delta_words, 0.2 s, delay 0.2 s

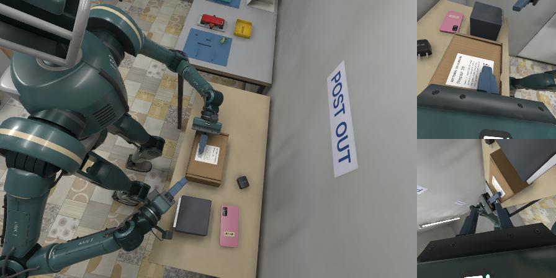R 1 702 176, 62 25 75, -34 94 -3, 40. L 76 784 337, -16 56 -81, -98 1 19, 0. Base. Camera 862, 12 89 44, 99 -13 0

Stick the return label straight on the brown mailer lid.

R right 0 L right 4 up 37 away 24 ccw 3 open 40 B500500500
